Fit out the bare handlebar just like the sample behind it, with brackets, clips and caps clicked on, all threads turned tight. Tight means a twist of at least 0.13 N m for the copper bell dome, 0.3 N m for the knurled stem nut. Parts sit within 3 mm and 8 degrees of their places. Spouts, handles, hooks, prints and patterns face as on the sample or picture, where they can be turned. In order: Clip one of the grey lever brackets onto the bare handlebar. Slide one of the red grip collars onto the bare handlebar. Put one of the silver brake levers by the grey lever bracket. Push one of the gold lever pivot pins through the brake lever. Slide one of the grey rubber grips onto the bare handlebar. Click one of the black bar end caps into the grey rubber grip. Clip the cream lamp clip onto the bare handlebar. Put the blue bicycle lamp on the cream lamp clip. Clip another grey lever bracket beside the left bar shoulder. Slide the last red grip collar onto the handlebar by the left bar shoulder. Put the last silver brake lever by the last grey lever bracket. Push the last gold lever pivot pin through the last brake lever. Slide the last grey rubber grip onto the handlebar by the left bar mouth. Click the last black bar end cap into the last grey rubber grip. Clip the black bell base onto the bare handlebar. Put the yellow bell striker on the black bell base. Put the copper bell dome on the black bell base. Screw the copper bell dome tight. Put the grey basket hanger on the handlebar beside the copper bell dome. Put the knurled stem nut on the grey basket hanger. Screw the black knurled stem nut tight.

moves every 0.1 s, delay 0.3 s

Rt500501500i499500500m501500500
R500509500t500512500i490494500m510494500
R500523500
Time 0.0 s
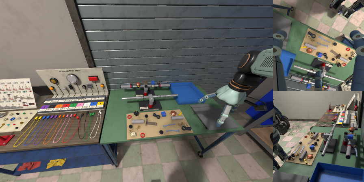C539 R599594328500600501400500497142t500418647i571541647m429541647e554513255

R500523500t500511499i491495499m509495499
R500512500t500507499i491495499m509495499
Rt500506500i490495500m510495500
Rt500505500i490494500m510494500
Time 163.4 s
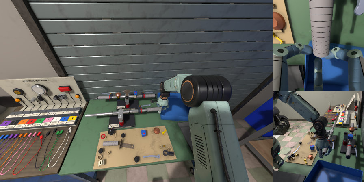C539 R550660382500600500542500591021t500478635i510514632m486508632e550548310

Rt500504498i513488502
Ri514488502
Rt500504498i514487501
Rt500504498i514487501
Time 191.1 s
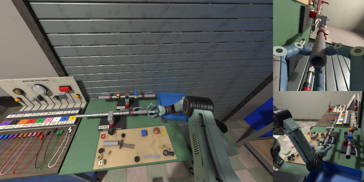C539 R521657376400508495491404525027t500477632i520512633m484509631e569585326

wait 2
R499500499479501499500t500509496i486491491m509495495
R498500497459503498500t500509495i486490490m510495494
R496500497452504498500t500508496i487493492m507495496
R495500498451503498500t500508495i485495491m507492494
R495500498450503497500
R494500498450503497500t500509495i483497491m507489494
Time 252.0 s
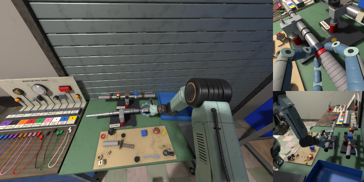C539 R509655377416546530553558562026t500486642i523511645m478509646e556552313

Rt500495502i498501501m501502500
Rt500496502i498501501
Rm502502501
Ri497500501m503501500
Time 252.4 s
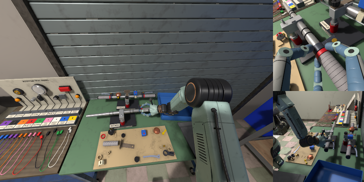C539 R509655377416546530553558562033t500479645i523512646m477511646e556552313

R500500500t500501500i498500500
R501500501t500503499i494497498m507497497
Rt500512495i483490491m518490491
R501500501t500520490i472484483m529484483
R501500500501500500500t500522488i468483478m534483478
R500499499t500515492
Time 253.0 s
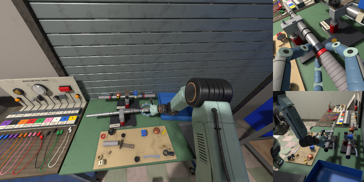C539 R509655377416545530553558562036t500477646i523513647m476513647e556552313

R499499499
R497499499i468485479m533489480
R496499499t500512493m533490480
R495499499i469485480
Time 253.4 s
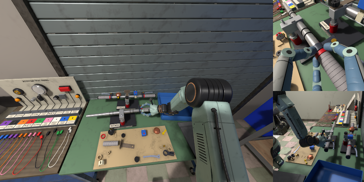C539 R509655377416545530553557562023t500487642i521510645m478506645e556552313

Rt500511494i470484481m534491481
R496500500t500510494i470484481
Rt500509495m534492481
Ri471484481
R495500500m534493481
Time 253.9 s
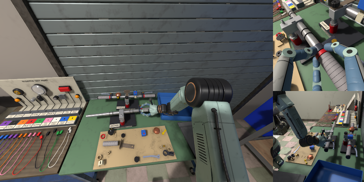C539 R508655377416545531554557562023t500489641i521511645m478507645e556552313

R493501500m534493482
R492501500i471484482m534494482
R490501500i471484481
Ri470484481m535493481
R490502501t500510494m531487481
Rt500510494m532487481
hold
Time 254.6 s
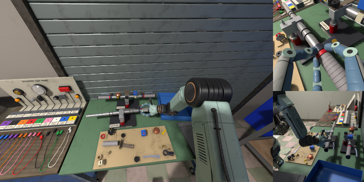C539 R508655377416545531554557562023t500489641i521512645m478508645e555552313

Rt500504497i470482481m532489480
Rt500488500i481488491m524493488
Rt500490498
Rt500491497
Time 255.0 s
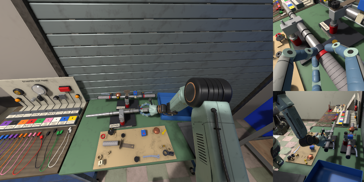C539 R507655377416545531554557562022t500490640i520513645m478504645e555552313

Rt500488501m524496489
Rt500492503
Rt500495504i488494496
hold
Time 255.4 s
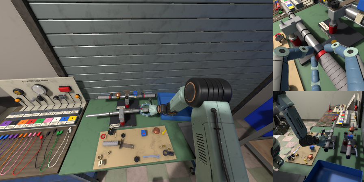C539 R507655378417545532554557562028t500480638i520511644m477501644e555552313

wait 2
R495502500t500501500i488494497m520493490
R499502501i495497499m510498497
R500502501i499500500m500501500
R501502501t500503500m500501500
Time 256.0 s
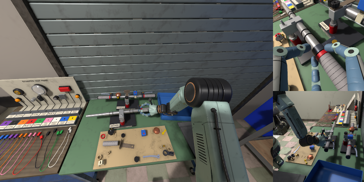C539 R507655377417545532554557562033t500473642i521512644m478502644e555552313

R502502501t500504500
R502503502
hold
Rm502503500
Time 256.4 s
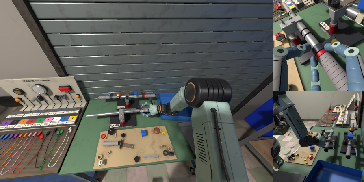C539 R509655378416545531553557562033t500474642i522511644m477500644e556552314

Ri496502499
Rm503503500
Ri494500503m500499500
Ri488500502
Ri487502501
Ri486504501m502500499
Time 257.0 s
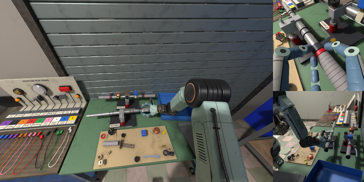C539 R509656378416545530553557562031t500477642i523510644m476500644e556553314

Ri484505499m504501499
Ri483507497m507502498
hold
hold
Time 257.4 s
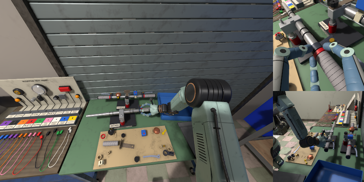C539 R509655378416545531553557563031t500477642i520509648m474499645e556553314

Ri500502497m503500499
Ri504505498m506500499
Ri506508498m508500498
Ri502508497m508500498
R499501501499500500500i497508497m508500498
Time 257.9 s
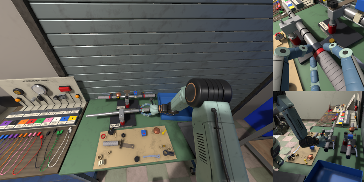C539 R510655378416545531553557563030t500477642i519510649m474500645e557553314

Ri492507499m506499499
Rt500485505i505509500m494505500
Ri511511500m491507498
Ri510510499
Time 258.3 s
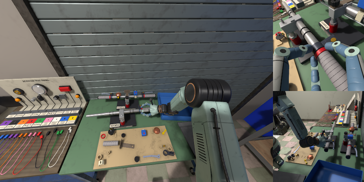C539 R509656378416545530553557562031t500477642i524511645m478500644e557553314

Ri513511500m490506498
Rt500499500i516513502m488506501
Ri519514502m491504502
R500500500i515508502
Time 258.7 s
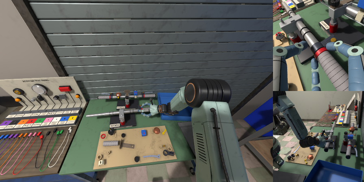C539 R509656378416545530553557562045t500465647i526513643m472505643e557553314

Ri505500502m500502501
Ri492494502m503505502
Ri488493501m504507502
Ri489495500m504506502
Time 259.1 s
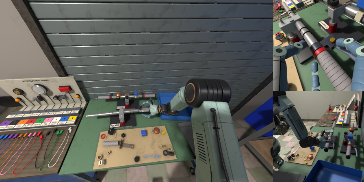C539 R509656378416545530553558562072t500463647i546527645m461511644e557553314

Ri492496500
Ri489495499
Ri495498500m509497501
Ri494497500m509496503
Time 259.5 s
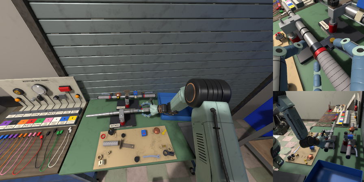C539 R509656378416545530553558562066t500463647i540522647m463516645e557553314

Ri487493501m510496503
Rm511494501
Rm514492499
Rm515492497
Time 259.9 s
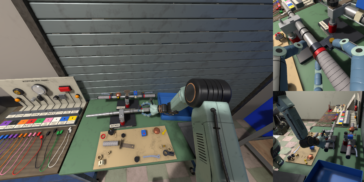C539 R509656378416545530553557562061t500463647i538522647m470517647e557553314

Ri487494498m516491496
Rm515493495
Rm514493495
hold
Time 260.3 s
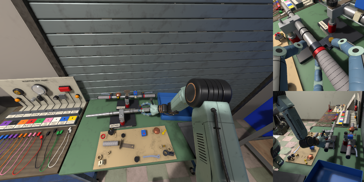C539 R510656378416545531554557562055t500463647i538520650m477513650e557553314

Rm513494495
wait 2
R497500498505499502500t500506500i492498497m509495496
R497500496510499503500
R497500496513499503500t500506500
R497500498513500502500i492496499m497502497
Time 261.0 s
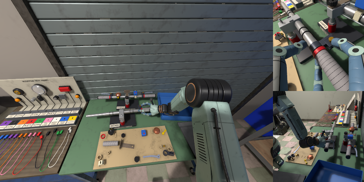C539 R510656378416544531554557563054t500463647i538520650m478512650e557553314

R498500499508500501500m494503496
R499499500503500501500m493503496
R500500500m495502497
Rm499500500
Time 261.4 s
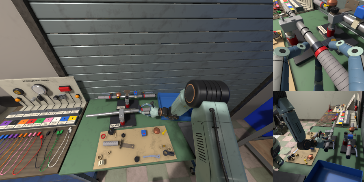C539 R509656377415536538552547572044t500469647i529517647m477514648e558555315

hold
hold
R499500500t500506500i495497500m507496501
R498500500m508496501
Rt500506500i495497500m504498501
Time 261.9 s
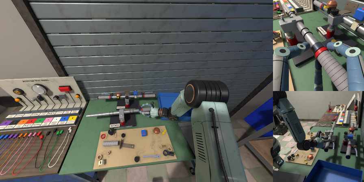C539 R509656377415535539551546572045t500470647i526515647m473515646e558556315

Rt500502499i497498499m502499499
R500501500t500506497i489494495m510495495
R500501501t500512494i481489490m518490490
Rt500516492i475486486m524487487
R501500500t500513494
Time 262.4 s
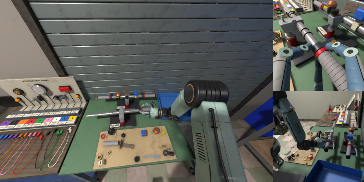C539 R509656377415535539551546572036t500476647i523514647m476513647e557556315

R501500500m524489488
Rt500511495i476489487m524490488
hold
hold
hold
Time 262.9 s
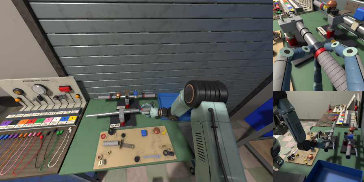C539 R509656377414535538551546572028t500482643i522511646m478511646e558556316

Ri475490487m524491488
hold
hold
hold
Rm525491488
hold
hold
Ri475490487
Rm525492487
hold
Ri475491487
hold
hold
hold
Ri474491487
Rm526492487
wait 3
Rt500507497
Rt500491499i484494493m516495493
Rt500493498
Rt500494497
Rt500492500i483496493m517497493
Rt500495502
hold
hold
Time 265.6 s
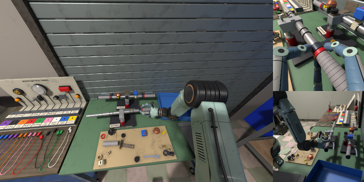C539 R509656378414535539551546572033t500475642i522510646m478510646e558556316

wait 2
R499500498504500501500
R497501498508500501500
R497501498512500501500
R497501497515500502500
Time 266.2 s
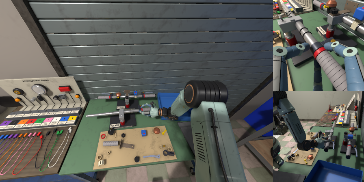C539 R509656378415535539551546572036t500470644i522510646m478510646e558556316

R496502497517500503500
R496502498517500503500
R497502498517500503500
R497502498515499502500
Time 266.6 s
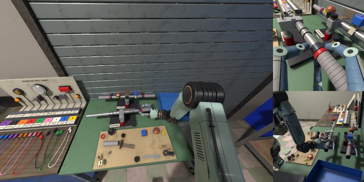C539 R509657377414526544551535579037t500470644i522513646m478509645e558559317

R497501498510499502500
R497500499504500501500
hold
hold
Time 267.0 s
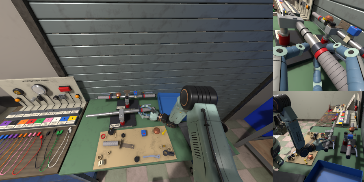C539 R508657377413513549550517585037t500470644i522516647m479507644e558566321

R500499499496499500500t500501500i487492494m512500496
R502498499491499499500i495497498m504500499
R503497499488499498500i500501500m499500500
R503496498487500498500t500503500m500500499
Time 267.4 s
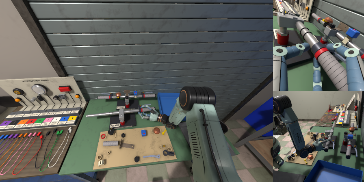C539 R508657377414511549550515585037t500470644i522517647m479507643e558567321

R504496499486500498500i499501500m501499499
R505497500484500498500
R505497501485500498500
R505497501486500498500m504499500
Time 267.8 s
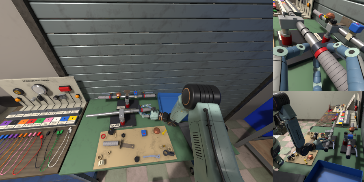C539 R509657377413519546550526583039t500471644i524516647m477508644e559562319

R503498502489500498500m503500500
R501499502492500498500m502500500
R500499501
R501499500499500500500
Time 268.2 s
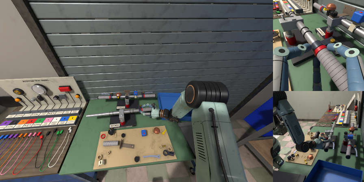C539 R511656377414532540551544574036t500474644i523517647m478507644e559556316

Rm502500499
hold
Rt500499503i498495499m499507502
hold
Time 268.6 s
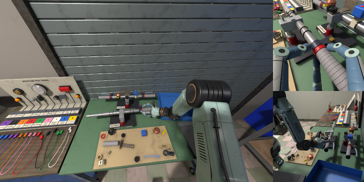C539 R512655377415536538552548571036t500474644i523517647m478507644e559555315

R500500501m499506502
Rt500501501i500498500
Rt500504498i494496497m506498498
Rt500510496i485491493m515493494
Rt500516493i478487488m523488489
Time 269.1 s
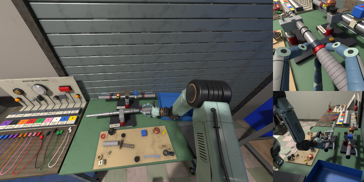C539 R512655377415536538552548571037t500472646i522514647m477512646e559555315

Rt500514494i477487487m523489488
Rt500506497i481491490m519492490
Rt500499500i486495494m513496495
Rt500498501i488496495m512497496
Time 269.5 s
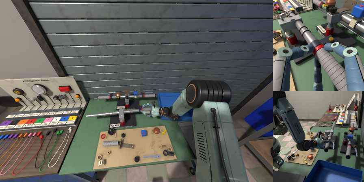C539 R512656377415536538552548571027t500481643i520510646m478509645e559555315

Rm512498496
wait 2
R498500499i488496495
R496500499
R494499499i489496496m511498496
R493499499t500499500
R492500499500499500500t500500499m511496496
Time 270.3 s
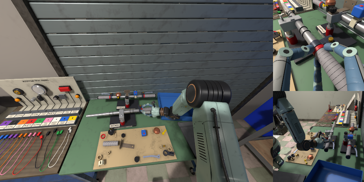C539 R512656377415536538552548571028t500481643i521510646m478509646e559555315

R491500499t500501499i488493494m513495495
Rt500504499i486491493m515493494
Rt500507497i481488490m520490490
Rt500507497i479488489m522489489
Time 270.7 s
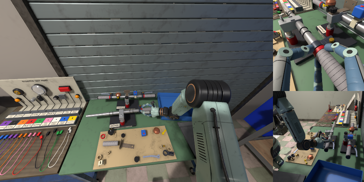C539 R511656377415537538552548570029t500480643i520512646m478511645e558555315

R492500498t500505498i480488490m521490491
Ri481489490m520491491
R499500500500500500500t500503499i481489491
hold
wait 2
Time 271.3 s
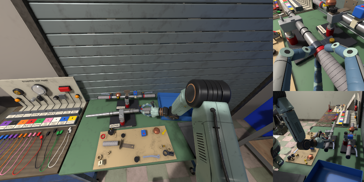C539 R510656377415537538552548570026t500484642i520512645m478511645e557555315

hold
R496500498500499501500i482491491m519493492
R495500498t500503498i483492492m518494493
R494500498500499501500t500502499i484493493m517495494
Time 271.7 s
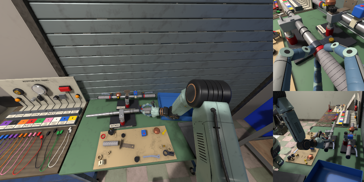C539 R511656377415537538553548570026t500483643i520511645m478510645e558555315

R492500498t500501499i485493493m516495494
R490500498
R489500498i484492493m516493494
Rt500502499i483490492m517491492
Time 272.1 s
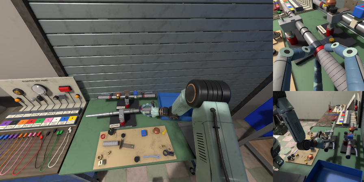C539 R510656377415537538552548570026t500483642i520511645m478511645e558555315

Rt500503499i482488491m519490491
hold
Rt500503499i481488491
R490500498
R489501498i482488491
R487501498i482489491m519490492
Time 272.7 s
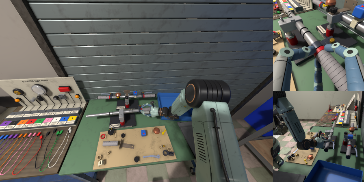C539 R510655377415537538553548570026t500485641i520513645m478511644e557555315

R486502497t500502499
R485502497i483489492m518491493
Rt500501500
Rt500502499i481487491m518489492
Rm519488491
hold
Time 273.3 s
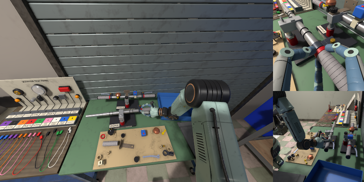C539 R509656377415537539553548570026t500486641i520514645m479513644e556554315

Rm519489492
R485503498i480487490
R484504498t500502499m519488491
R482504498
R481505498t500503499i478486490m520488491
Rt500504499m520488491
Ri477486489
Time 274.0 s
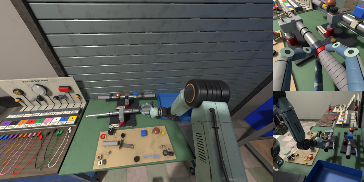C539 R509656377415537539553548570026t500486641i521513644m480512644e556555315

R485504498t500504498
R486504498
Ri477487489
Rt500504499i478488490m518489492
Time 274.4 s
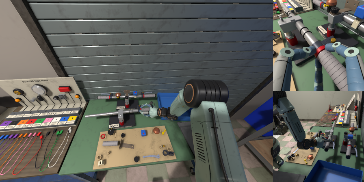C539 R507656377415536539553548570025t500486641i522513645m480512643e555555315

Rt500504498i477487489m519489491
Rt500505498i476487489
Ri477488489
R492502498t500503499i484492494m513493495
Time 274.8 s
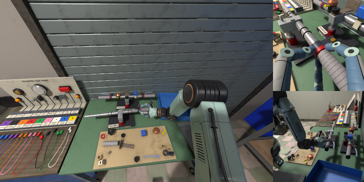C539 R507656377415536539552548570025t500485641i522512645m481511643e555555315

R496500498t500501500i496498499m503498499
R500498499t500499500i501501500m499501500
R503498500t500497500i503502500m497502500
R506499500t500496500i503501500
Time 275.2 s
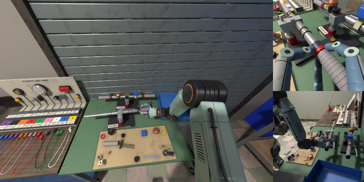C539 R507656377415536538552548570026t500485642i522512645m481511644e555555315

R506500500
R504500501t500498500i500499500
Ri499500500
R501500500
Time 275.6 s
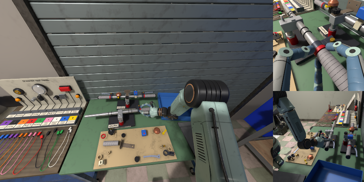C539 R509655377415536537551548571032t500482642i525513645m477512644e557555315

R502500500m500501500
R504500501
R507501502
R510501502
